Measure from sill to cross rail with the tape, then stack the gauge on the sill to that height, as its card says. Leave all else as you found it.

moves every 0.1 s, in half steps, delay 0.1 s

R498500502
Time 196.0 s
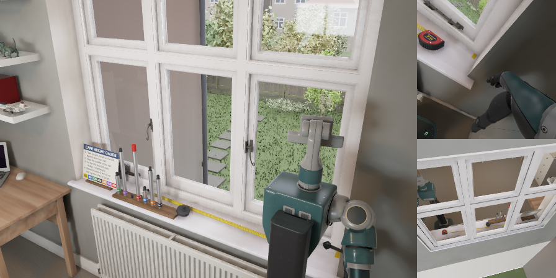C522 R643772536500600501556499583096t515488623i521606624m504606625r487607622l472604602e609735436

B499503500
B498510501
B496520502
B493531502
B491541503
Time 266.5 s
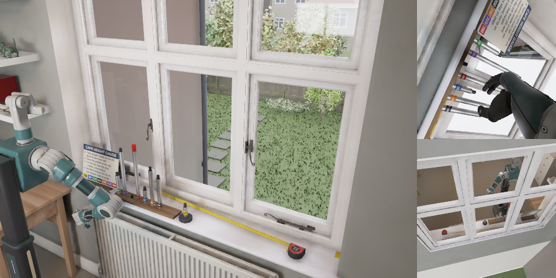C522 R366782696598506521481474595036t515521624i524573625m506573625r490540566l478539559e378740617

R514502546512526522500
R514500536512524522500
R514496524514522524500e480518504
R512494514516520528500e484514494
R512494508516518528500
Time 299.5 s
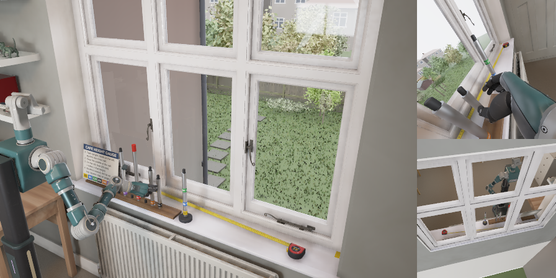C522 R417757694546544577586500449035t515522625i524573625m506572626r490540566l479539560e353752592

hold
R500502504
R504506512
R510512526
R516516536
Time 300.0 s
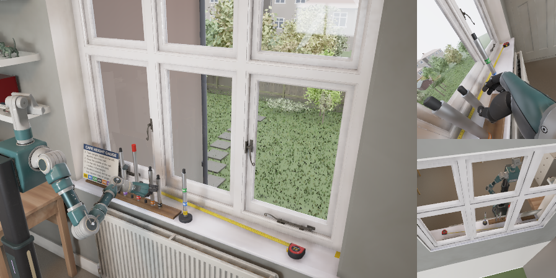C522 R419758696546544577586500449035t515522625i524572625m506572626r490540566l479539560e353752593

R520518540500500498500e510508540
R518518538e510506538
R514514528e508506528
R506508518e504504518
Re502500508
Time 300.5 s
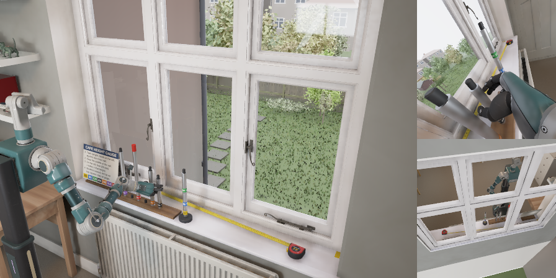C522 R424763706547543577586500449035t515522625i524572625m506572626r490540566l479539560e355755603

R498500500
hold
R498498500t500506500i500494500m500494500
Rt500511500i500489500m500489500
Rt500509498i500496499m500496498r500500499l500500499
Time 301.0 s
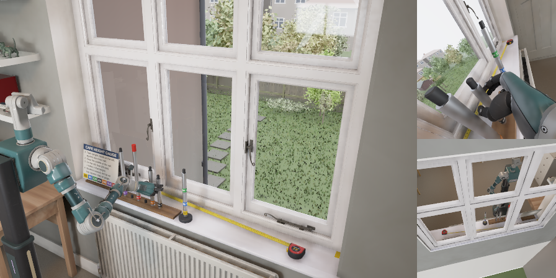C522 R424763706547543577586500448030t515524625i524569625m506569626r490540566l479539560e355755604

Rt501520494i499491497m500491496r500500497l500500497
Rt503529488i498487495m500486493l501500497
Rt503529488i498484495m499484494r500500497
Rm499484494r500500497l501501498
Rr500500497l501500498
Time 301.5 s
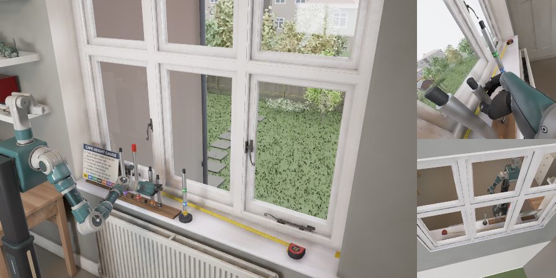C522 R424763706547543577586500448018t515531623i524565625m506565625r490540563l479539557e355755604

Rr500500497l500500498
Rr500500497l500500498
hold
R498494498r500501497l500501498
R498484498
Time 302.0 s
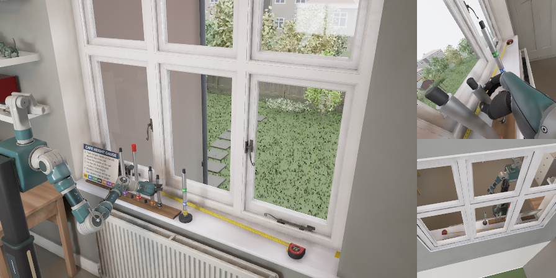C522 R424763706547544577586500448018t515532623i524565625m506565625r490540559l479540554e355755604

R496470500
R498452500t504528488r499501499l500501498e516490502
R502436498e526484502
R510426492e532480500
R518418486r500502499e538476498
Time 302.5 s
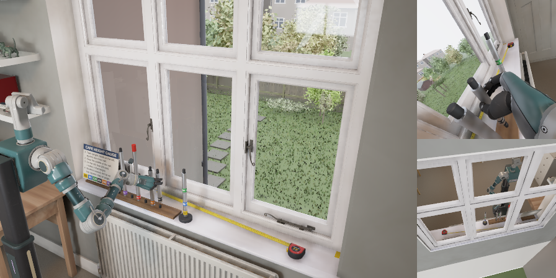C522 R425751706547543577586500448018t515532623i524565625m506565625r490541557l478541551e359753605

R530408480e544468496
R534406476e548460496
R536404476498500500500e548458496
R536404476e548456500
R536402476e546454500
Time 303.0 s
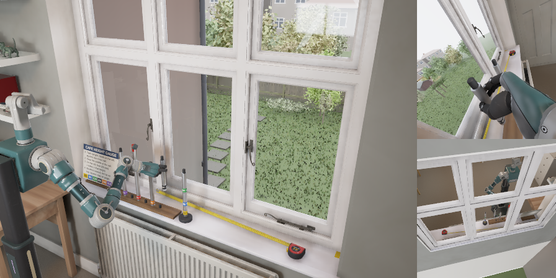C522 R434727700547544577586499448018t515532623i524565625m506565625r490543556l478542551e370744604

R534404476500500500500e544452502
R534404476498500500500e542450504
R536404474e540448506
R536402474e538448508
R534402476500500502500e538446508
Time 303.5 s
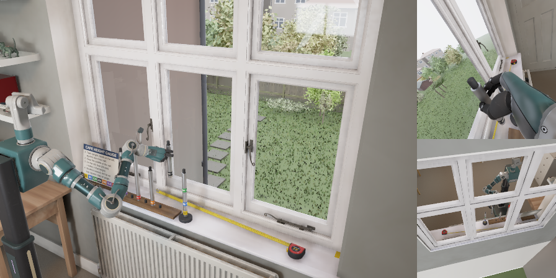C522 R444701693546545576586499448018t515532623i524565625m506565625r490543556l478542551e382731605

R536404476498500502500e536442510
R538416476e528448506
R540436474e520460500
R542462474e510476494
R546488474e502490490
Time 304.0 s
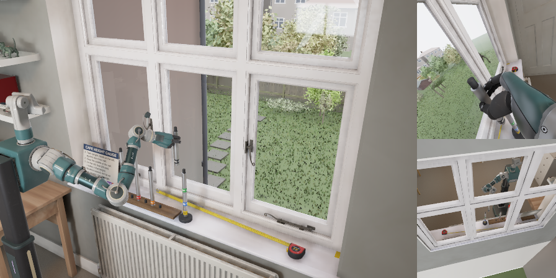C522 R456680686546546576586500449018t515532623i524565625m506565625r490543556l478542551e391717607

R538504480e498498490
R524506486
R512502492
hold
hold
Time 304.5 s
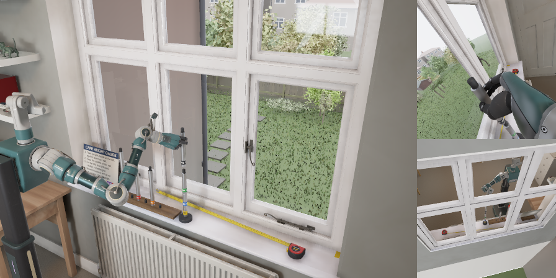C522 R464680682546546576586500449018t515532623i524565625m506565625r490543556l478542551e391716605

hold
R498498498
hold
hold
hold
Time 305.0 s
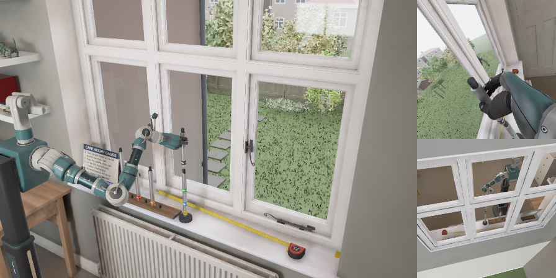C522 R464680682546546576586500448018t515532623i524565625m506565625r490543556l478542551e391716605

R496500498
R496502494
R496506492
R496506494
R496508496
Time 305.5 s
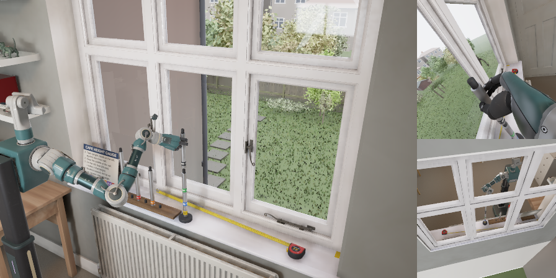C522 R464682681546546576586500448018t515532623i524565625m506565625r490543556l478542551e390716604

R496508498
R496508500
R496508500
R496508500
R496508498
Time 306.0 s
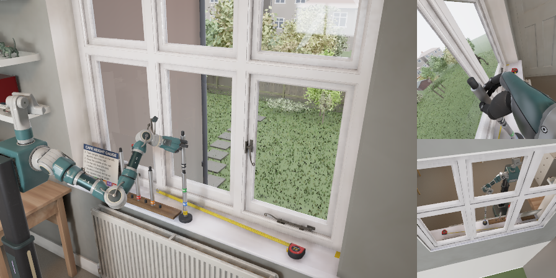C522 R464685681546546576586499448018t515532623i524565625m506565625r490543556l478542551e389719603

R496508498
R496508498
R496508500
R496508500
R496508500
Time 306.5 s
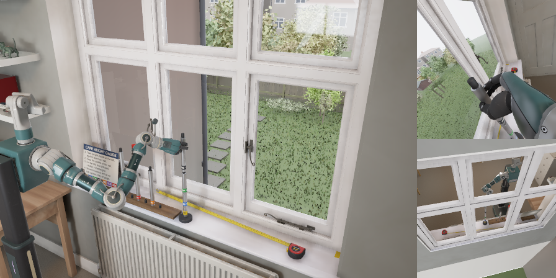C522 R464687681546546576586499448018t515532623i524565625m506565625r490543556l478542551e388720603

R496508498
R496508498
R496506498
R496504500
R496502500
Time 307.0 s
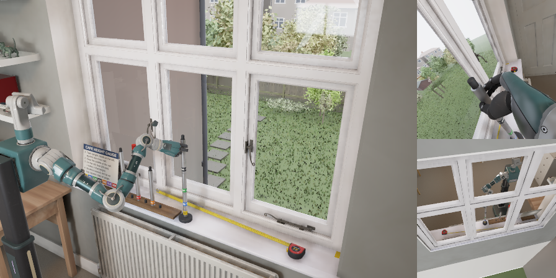C522 R464690681546546576586499448018t515532623i524565625m506565625r490543556l478542551e387722603

R496502500
R496502498
R496502498
R498504500
R498506500
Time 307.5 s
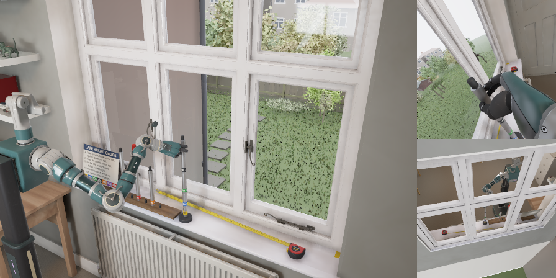C522 R464691681546546576586499448018t516532623i524565625m506565625r490543556l478542551e387723603

Rt503527489i497484494
R498498500
hold
hold
hold
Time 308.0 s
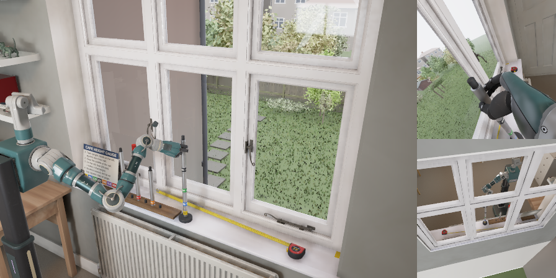C522 R464690681546546576586499448018t516531624i524565625m506565625r490543556l478542551e387723603

hold
hold
Rt501516495i499491497m500492497
Rt500501500i500499500m500499500
Rt500499500i500501500m500501500
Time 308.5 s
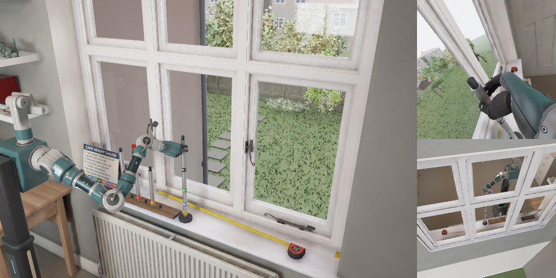C522 R464690681546546576586499448019t516531624i524565625m506565625r490543556l478542551e387723603

Rt500499500i500502500m500502500
R496498500t500499500i500502500m500502500
Rt500498500i500503500m500502500
Rt500491500i500508500m500507500r500499502l500499501
Rt499488500i500510500m500510500r500498506l500498505
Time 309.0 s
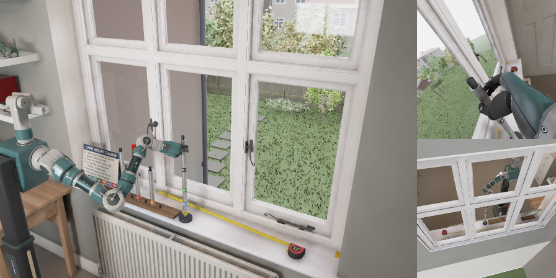C522 R464691681546546576586500448028t516526624i524570625m506569625r490543556l478541551e387723603

Ri500507500m500508500r500499504l500499504
Rr500497504l501499506
R496498498r500498504
Rl501499504
R494496496l500500502
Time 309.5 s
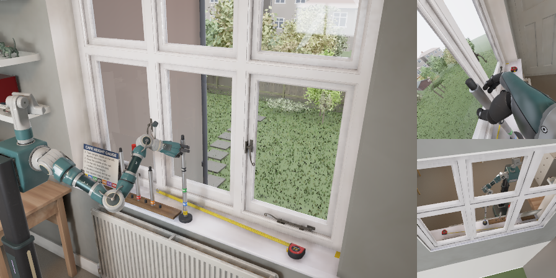C522 R464691681546546576586499448046t515516624i524577625m506577625r490539563l479539558e387723603

R490492490r500501502
R482484478
R472474460
R464474454
R454490468
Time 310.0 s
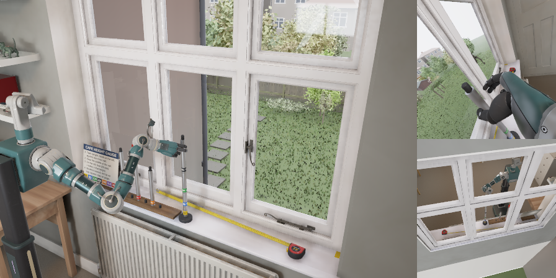C522 R460687674546546576586499448046t515516624i524577625m506577625r490540566l478539559e386723600

R444516494
R434542522e474538496
R426560538e468544498
R424566542e466546504
R424566542502500500500e464546506
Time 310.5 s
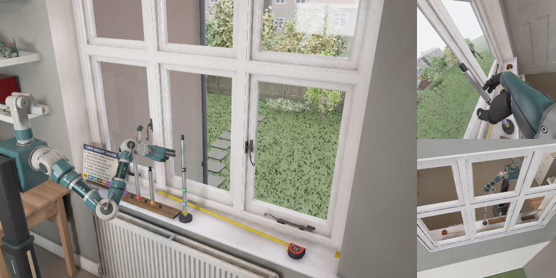C522 R444696678546546576586499448046t515516624i524577625m506577625r490540566l478539559e379732598

R424566542e464544506
R424568542e462542508
R424566544e462540512
R424566544t500501500e460540514
R424566542502500500500e458540514
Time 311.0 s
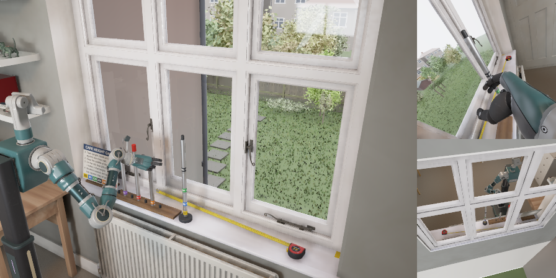C522 R424715690546545576586500448046t515516624i524577625m506577625r490540566l478539559e370744601

R424568542t500502500m500499500e456540516
R424568544t500506499i500497500m500497499r500500499l500500499e454538518
R424566544t500501500i500500501m500499500r500500501l501500500e452536518
R424566542500500498500t500507499i500497500m500497499r500500499e450534518
R424568542t500499501i500499500m500499501r500500501l500500501e450532518
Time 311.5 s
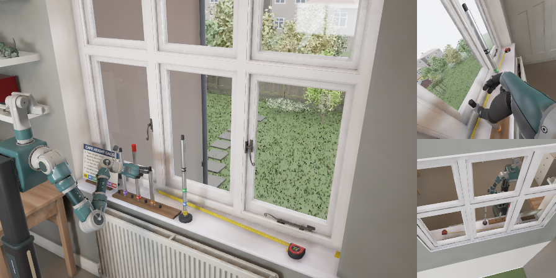C522 R404734702547545576585500448041t515520624i524576625m506576625r490540566l479539559e357754607

R424568542t500503500i500497500m500498500e448530520
R426564542t501508499i499495499m500496499r500501498l500500498e448526520
R428562540502500500500t500501500i500499500m500499500r499500500l501500500e452522520
R438554534t500504500i500498500m500497500r500500499l500500499
R458538524t499495501i500501501m500501501r500500502l500500501
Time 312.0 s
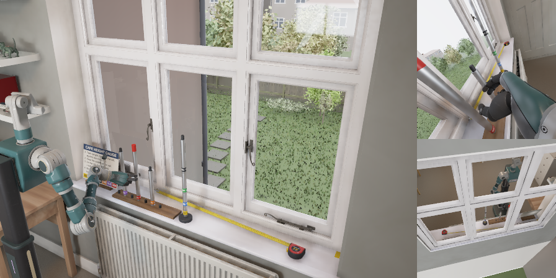C522 R384753714547544576585500447032t515525624i524572625m506572625r490540565l479539559e341763614

R476520512r500500501
R488508504i500501500
R494502500
hold
hold
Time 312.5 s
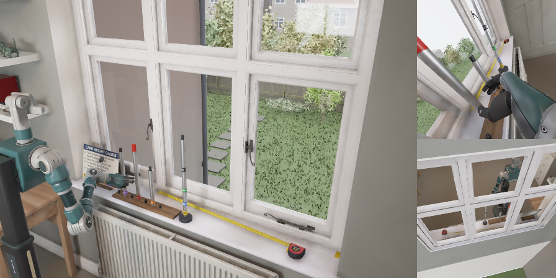C522 R381756716547544576585500447036t515522624i524572625m506573625r490540566l479539559e338764615

hold
hold
hold
R500502506
R506506512
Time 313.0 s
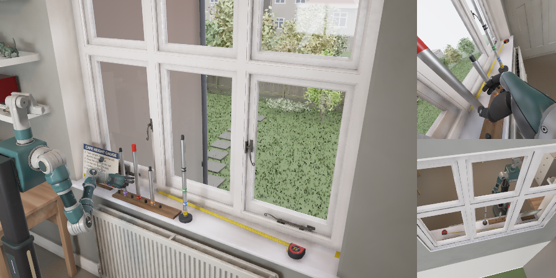C522 R381756716547544577585500448036t515521624i524572625m506573625r490540566l479539559e338764615

R512514522502500498500
R518520530
R522522536e514498526
R522522538
R516516532
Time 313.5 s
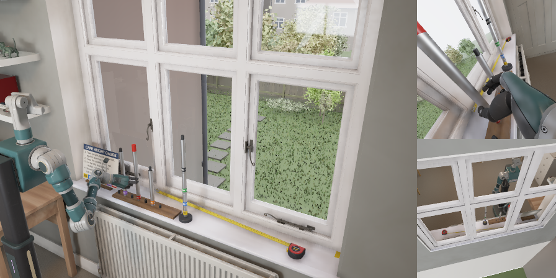C522 R386761724548543577585500447036t515521624i524572625m506573625r490540566l479539559e340764620

R508510520
R504504508
R500500502
hold
Rt500503500i500497500m500497500
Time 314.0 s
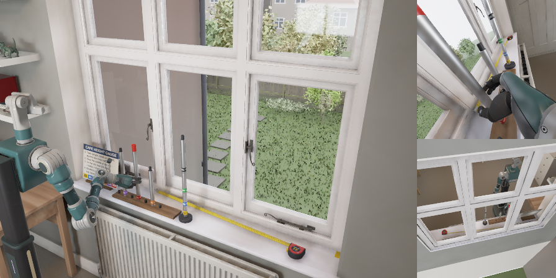C522 R389763728547543577585500448036t515521624i524572625m506573625r490540566l479539559e341764625

Rt500509500i500492500m500492500
Rt500504500i500496500m500497500
Rt501510498i500496499m500496499r500500499l500500499
Rt500501500i500498500m500498500r501500500l501500500
Rt500503500i500496500m500495500r500500501
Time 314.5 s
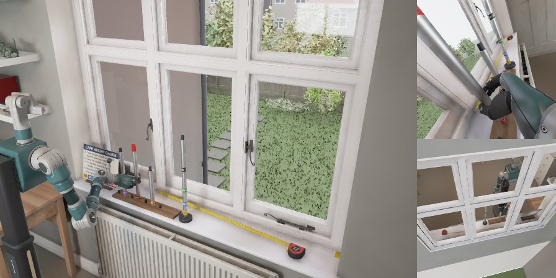C522 R389763728547543577585500448022t515529624i524567625m506567625r490540566l478539559e341764625

Rt501504499i500498499m500498499r500500501
Rt502518494i499493498m500493497r500500497l500500498
Rt503529488i498488496m499489494r500500497
Rt503529488i498486496m499487495r500500497l500500497
Rt503528488i498485495m499485494r500500497l501500497
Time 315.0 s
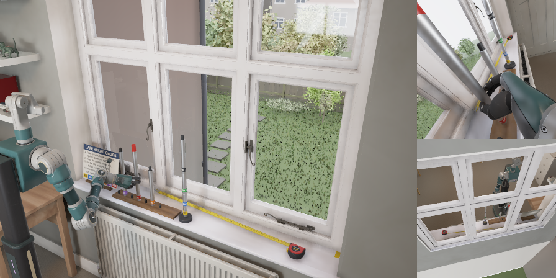C522 R389763728547543577585500448019t515532623i524565625m506566625r490540564l479539557e341764625

Rt504528489i498484495
Rr500500497l501501498
Rr500500497l500500498
hold
Ri498485495r500501497l500500498
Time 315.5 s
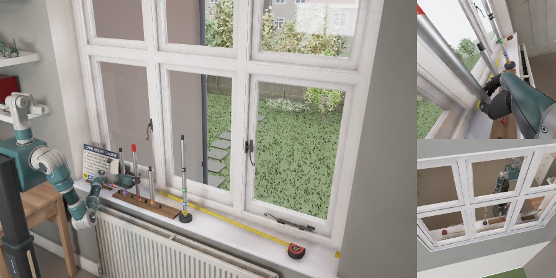C522 R389763728547543577585500448018t515532623i524565625m506565625r491540560l479540554e341764625

R496492500
R496482500
R498466500r499501499l500501499
R496458496e512496504
R484462478
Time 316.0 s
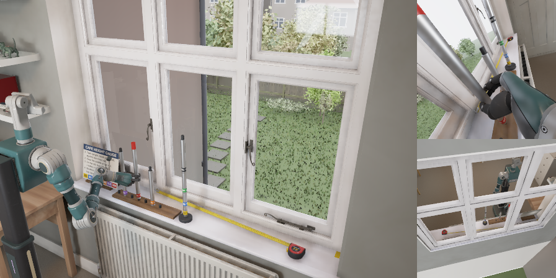C522 R388758728547543577585500448018t515532624i524565625m506565625r490541557l479540552e341764626

R474472456r500501499l500501499
R476472444
R486462442e506496456
R510442454e524490474
R532422468e538486496
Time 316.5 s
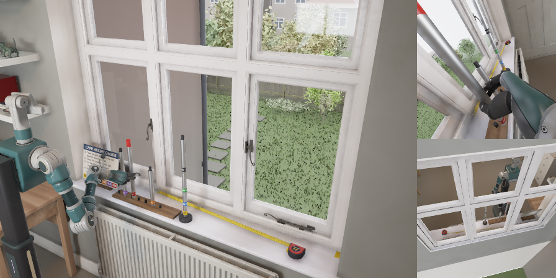C522 R384749716547543577585500448018t515532624i524565625m506565625r490542556l478542551e341763618

R544410474498500500500e546484512
R546408474e548482518
R544406472e550478522
R544406470500500500500e552474526
R544408472498500500500e554470528
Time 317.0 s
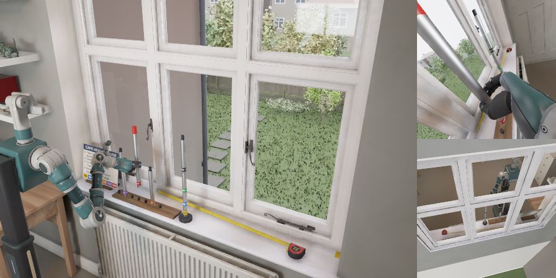C522 R397725708547544577585500448018t515532624i524565625m506565625r490542556l478542551e353759620

R544408472498500500500e556466532
R544408472e556462534
R544406472e558456534
R544406474498500500500e556450534
R546408474e554444534
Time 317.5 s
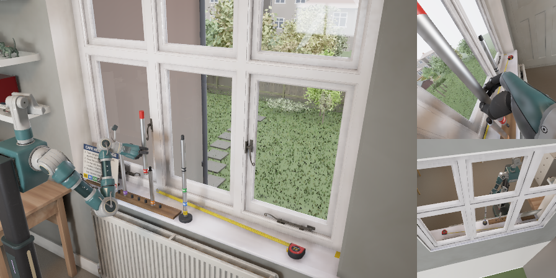C522 R410700700547545576585499448018t515532624i524565625m506565625r490542556l478542551e368749629

R546408476e554442530
R548408478e552438526
R548408478e548434524
R548408480e544432520
R548408480e540430518
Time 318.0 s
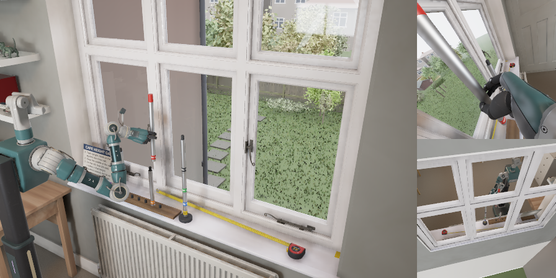C522 R425673693546546576585499448018t515532624i524565625m506565625r490542556l478542551e385728639

R550408480e536430516
R550408480e534426512
R548408480e530424510
R548408480e526424508
R548408480e522422506
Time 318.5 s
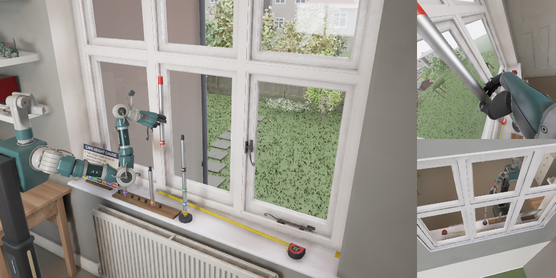C522 R440648688546546576585499448018t515532624i524565625m506565625r490542556l478542551e394707643

R548410480e516424508
R548416480e512426504
R550434484
R552456486
R554482490
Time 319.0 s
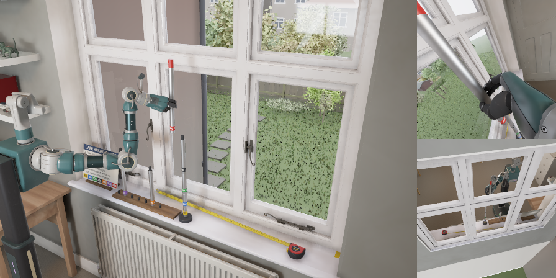C522 R453630683546546576585500448018t515532624i524565625m506565625r490542556l478542551e397690644

R550500492
R536506494
R520504494
R506502498
hold
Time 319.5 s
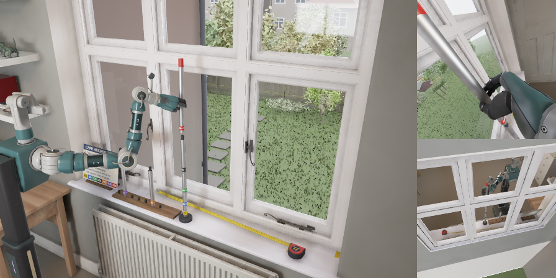C522 R464630681547546576585500448018t515532624i524565625m506565625r490542556l478542551e398688643

R496498500
hold
hold
hold
hold
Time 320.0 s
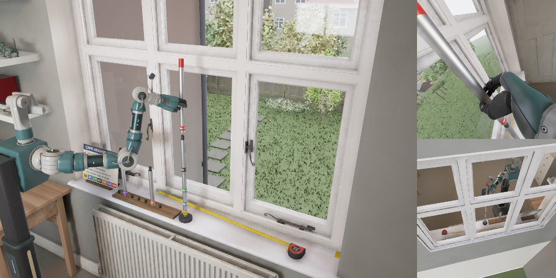C522 R464630681547545576585499448018t515532624i524565625m506565625r490542556l478542551e398688643

R494500498
R492504494502500498500
R492506492
R494506494
R494506498
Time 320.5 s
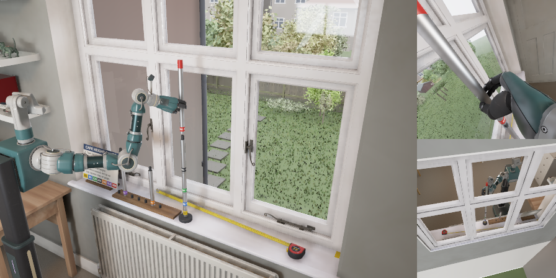C522 R464632680547544576585499448018t515532624i524565625m506565625r490542556l478542551e398690642

R494508500
R494508500
R496508498t503528488r500501500
R496508498
R496506498
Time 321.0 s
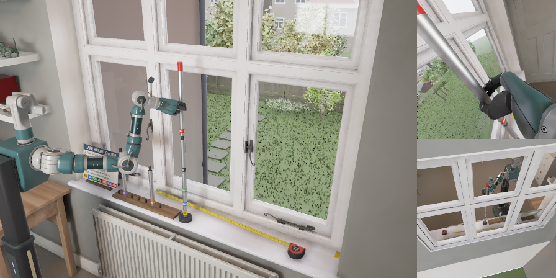C522 R464635681547544576585499448018t515532624i524565625m506565625r490543556l478542551e398692641

R494506498
R494506498
R496508500
R496508498
R496508498
